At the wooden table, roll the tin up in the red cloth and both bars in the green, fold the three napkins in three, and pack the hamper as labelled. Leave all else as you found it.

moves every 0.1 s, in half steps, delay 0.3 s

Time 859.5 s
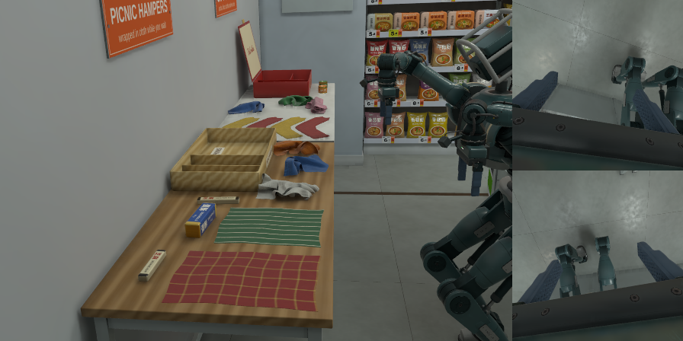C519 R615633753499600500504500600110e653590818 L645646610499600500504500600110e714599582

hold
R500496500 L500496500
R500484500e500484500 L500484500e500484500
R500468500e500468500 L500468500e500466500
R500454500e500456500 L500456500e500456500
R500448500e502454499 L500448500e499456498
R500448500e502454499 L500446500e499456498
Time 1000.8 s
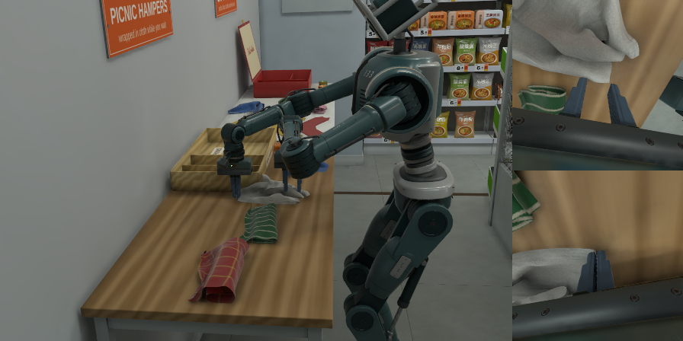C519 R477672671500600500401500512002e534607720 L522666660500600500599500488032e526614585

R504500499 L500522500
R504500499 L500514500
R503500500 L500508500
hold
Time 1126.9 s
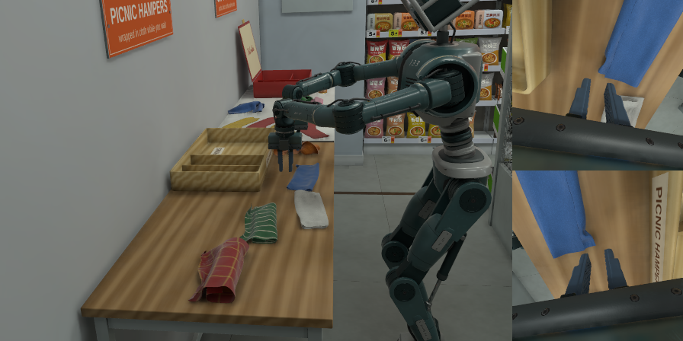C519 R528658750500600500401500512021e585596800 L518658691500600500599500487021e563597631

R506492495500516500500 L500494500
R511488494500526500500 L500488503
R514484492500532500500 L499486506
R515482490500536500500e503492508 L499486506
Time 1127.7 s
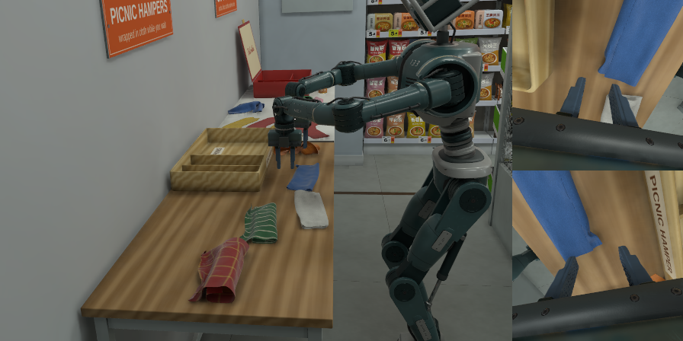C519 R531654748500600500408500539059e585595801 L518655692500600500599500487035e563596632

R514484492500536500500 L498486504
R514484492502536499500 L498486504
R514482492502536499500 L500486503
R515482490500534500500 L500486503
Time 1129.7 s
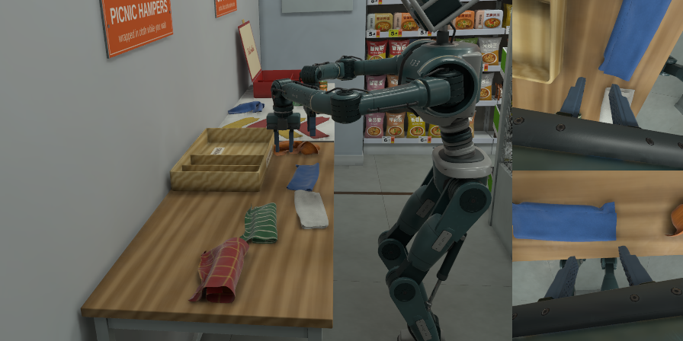C519 R545639739500600500495500600059e586591803 L517642695500600500599500487035e561590635

B500498500
B501494500
L500500500 B501488500
B501483500
B501479500
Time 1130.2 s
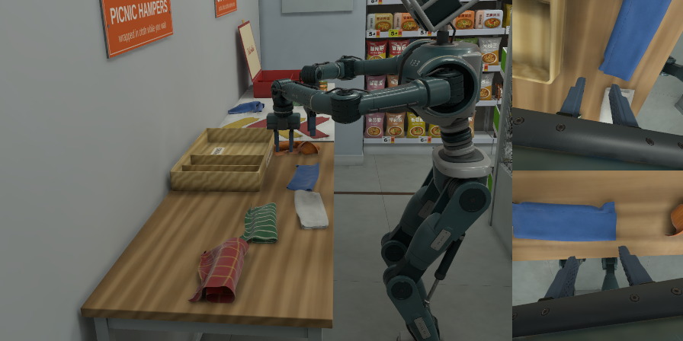C519 R545639741500600500495500600059e586591804 L517642696500600500599500487035e561590636

B501476500
B502472500
B502469500
B502466500
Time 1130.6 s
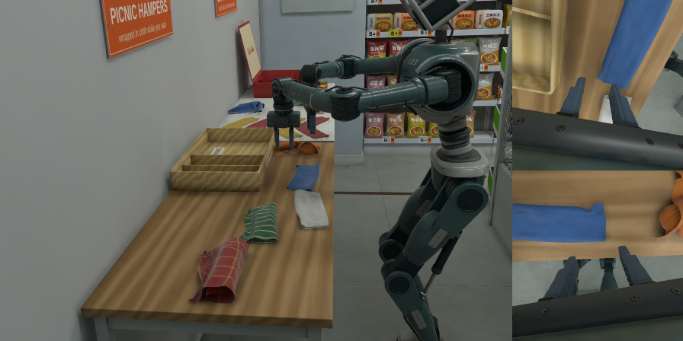C519 R545639748500600500495500600059e586591812 L518642704500600500599500487035e562590644

B502463500
B503462500
B503462500
B503461500
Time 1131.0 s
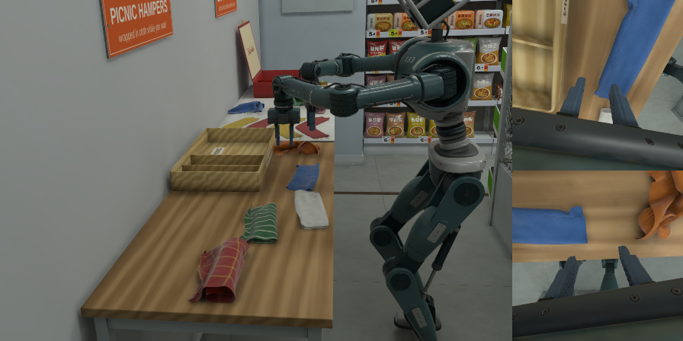C519 R546639762500600500494500600059e587591826 L519642718500600500599500487035e563590658

B502461500
B502462500
B502464500
B503466500
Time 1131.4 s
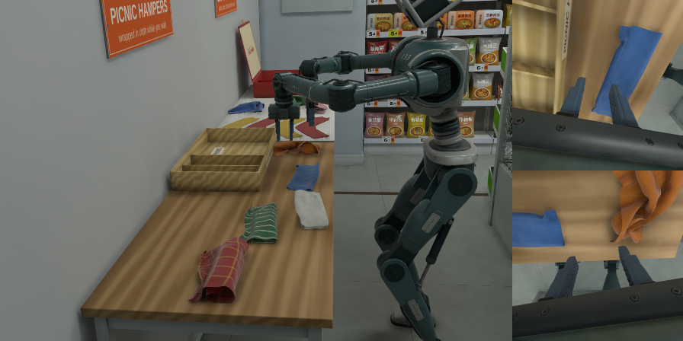C519 R547639779500600500494500600059e588591842 L520642735500600500599500487035e564590674

B502468500
B502472500
B501475500
B501479500
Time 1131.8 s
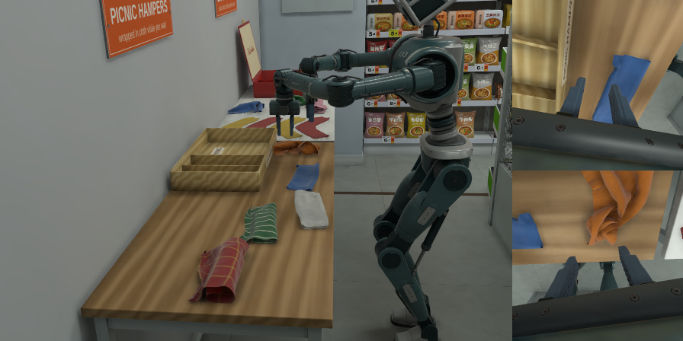C519 R548639794500600500494500600059e589591857 L520642749500600500599500487035e565590689

B501483500
B501489500
B501494500
hold
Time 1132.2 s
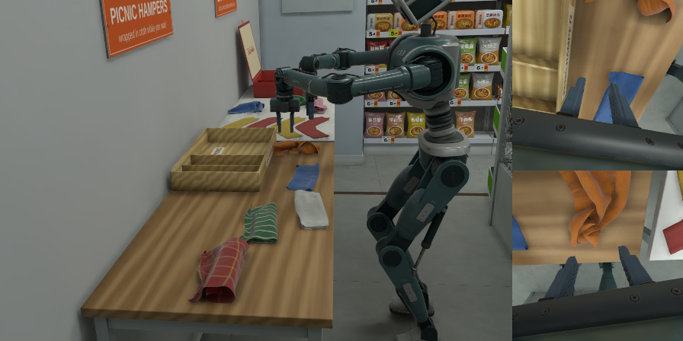C519 R548639803500600500495500600059e589591866 L521642759500600500599500487035e565590698

hold
R502502499500492500476 L501504507500496500500
R504502499500484500500 L500506516500492500500
R506506498500476500500 L499510524500488500500
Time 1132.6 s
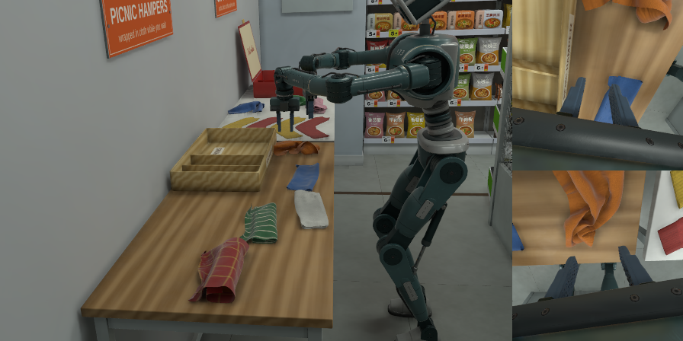C519 R548639804500600500494500600059e589591868 L521642760500600500599500488035e565590700

R508506497500470500500 L497514528500486500500
R508506497500466500500 L498516530500486500500
R508506497500466500500 L499514531500484500500
R509508498500466500500 L499512531500484500500
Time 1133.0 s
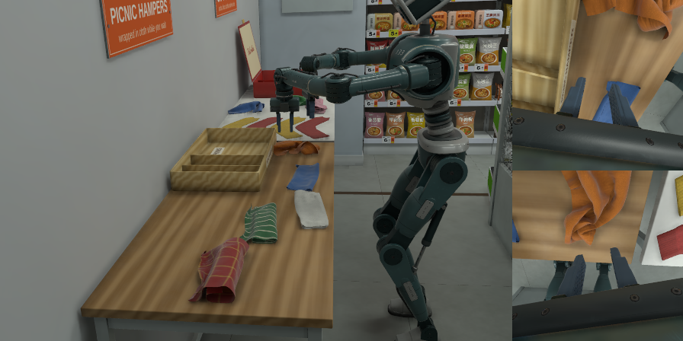C519 R549640804500600500479500598035e590592868 L521644764500600500600500495035e565591704

R509508498500468500500 L498514532501484502500
R508506497500468500500 L498514532501484502500
R509506495500466500500 L498516530500484500500
R509506495500466500500 L499516531500486500500
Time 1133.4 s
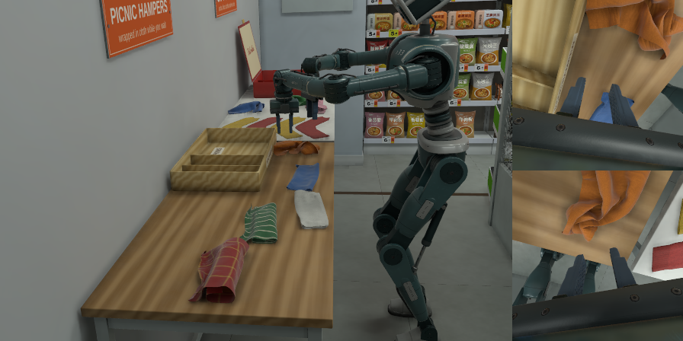C519 R551642803500600500455500590035e590592868 L521647771500600500600500507035e564593710

R508508497500466500500 L499516531500486500500
R508508497500466500500 L496518531500484500500
R508506497500466500500e500498500 L496520531500484500500
R508506497500468500500e501492504 L497524528501486502500
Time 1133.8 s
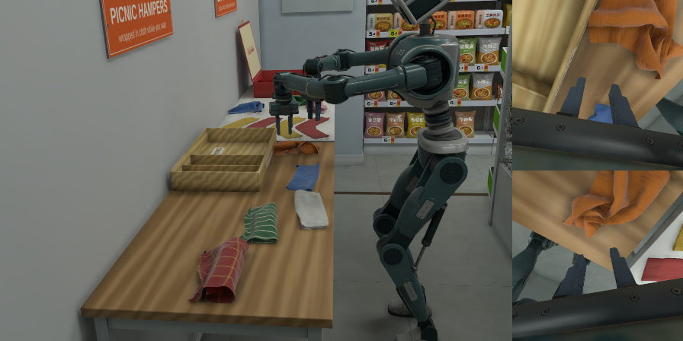C519 R553643802500600500435500576035e590593868 L520650777500600500598500517035e564595717

R509506498498468501500 L497526525500488503500
R509506498500466500500 L496528521500490500500
R508506497500466500500 L496528521500492500500
R508508497500466500500 L497532515500494500500
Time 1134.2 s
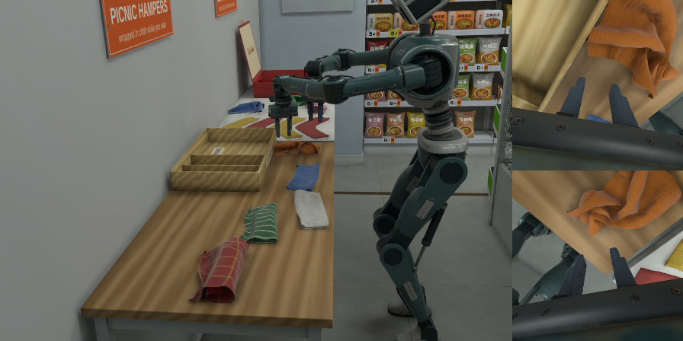C519 R554645802500600500419500558035e590592869 L520655783500600500596500528035e565597724

R508508497500468500500 L497534512500496500500
R508506497500472500500 L496532511500496500500
R508504497500474500500 L496528508
R506504498500480500500 L498520507
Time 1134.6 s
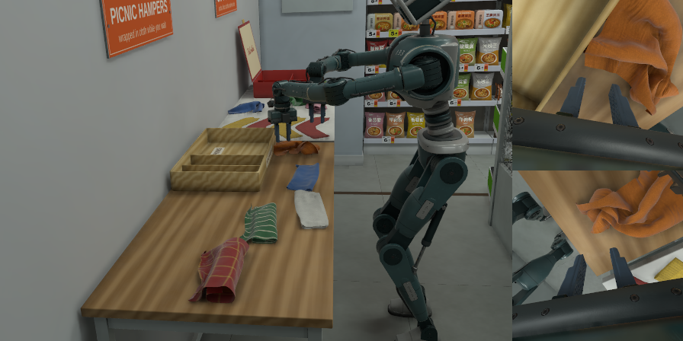C519 R556646801500600500407500536035e590593869 L519662787500600500595500532035e567600730

R504502499500486500500 L498514504501498502500
L500508503
R500500500500498500500
hold
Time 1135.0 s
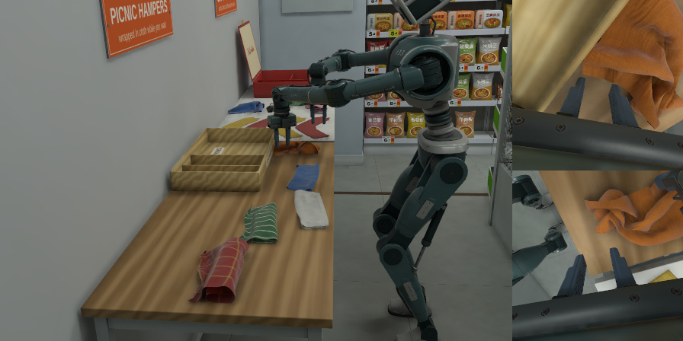C519 R557647801500600500402500522035e590593869 L518667788500600500594500534035e568602733

hold
L498504501
L498512501
L501520502500502500500
L501524502
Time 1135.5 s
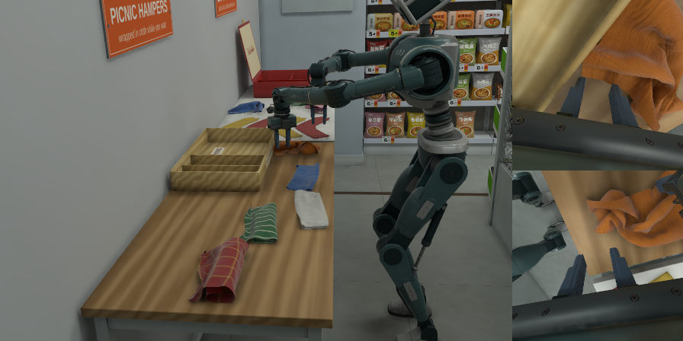C519 R557647801500600500402500521035e590593869 L518667788500600500594500534035e568602733

L500524503
L500522503
L500516503
L500510500
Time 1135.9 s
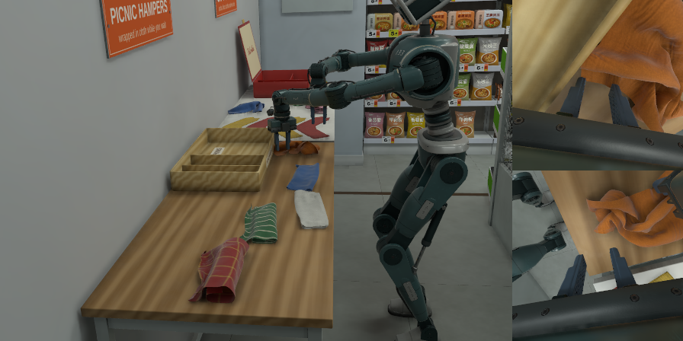C519 R557647801500600500402500521035e590593869 L518671788500600500594500534035e570604735

L500506500
hold
hold
hold
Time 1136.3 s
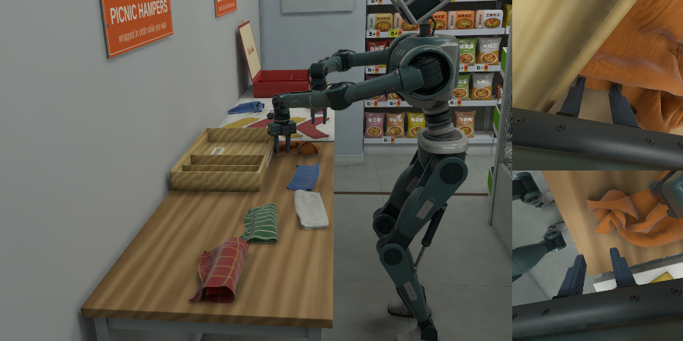C519 R557647801500600500402500521035e590593869 L518674789500600500594500534035e570605736

hold
L500504500
L500506500
L501508502
L501508502
L500508500
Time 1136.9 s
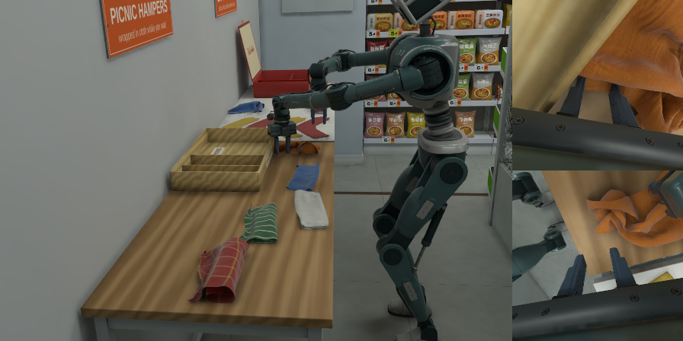C519 R557647801500600500402500521035e590593869 L518675789500600500594500534035e571605737

hold
L500510500
hold
hold
hold
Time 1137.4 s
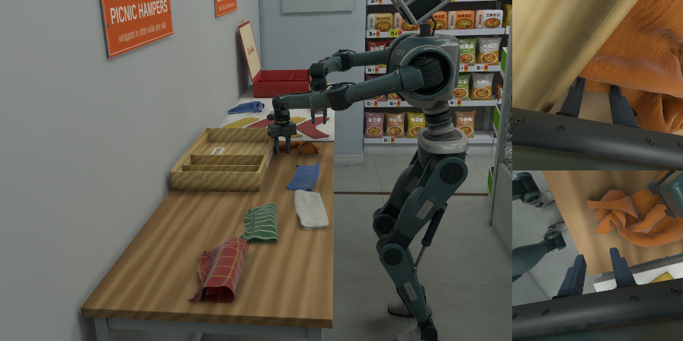C519 R557647801500600500402500521035e590593869 L518675789500600501594500533035e571605737

L500508500498500501490
L500508500498500501490
L500508500500500500490
L499506498500500500490
L499508498498500501490
L499508498498500501492
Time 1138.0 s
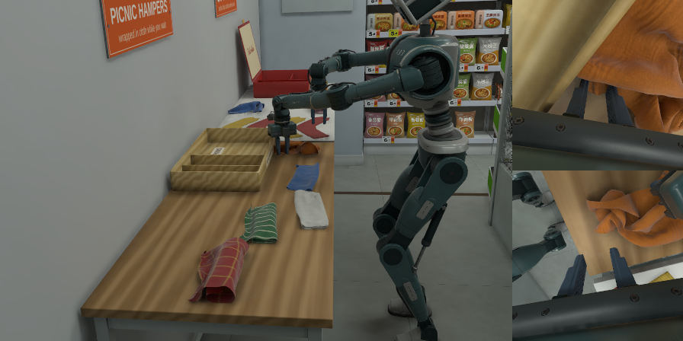C519 R557647801500600500402500521035e590593869 L519675789500600500594499533025e571605738

L498506497498498501492
hold
L498508497498500501495
hold
